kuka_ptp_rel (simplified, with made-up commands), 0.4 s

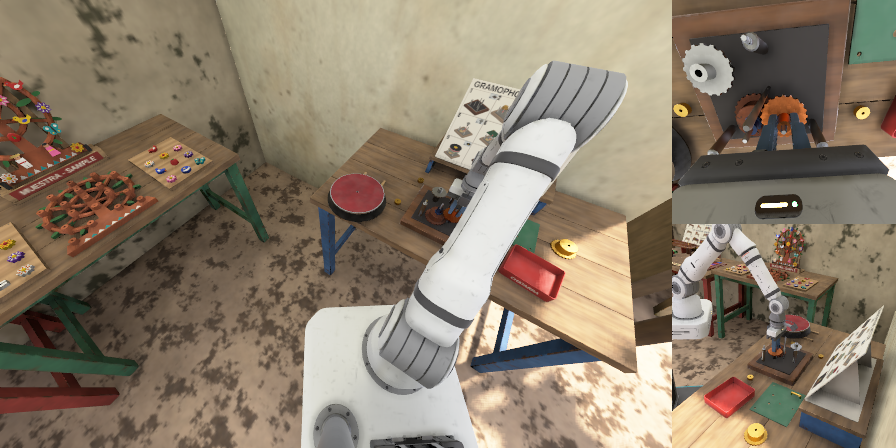R joints 35 38 104 0 39 1, 498 -309 94, 0 0 -100, -60 -80 0, 17. Torso joints 539. Base. Camera -3 147 740, 58 -2 -81, -4 -100 0

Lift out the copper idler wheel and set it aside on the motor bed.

PTP_REL {A1 0.04, A2 -4.83, A3 -0.85, A4 -0.02, A5 5.65, A6 -0.01}
GRIP(0.3)
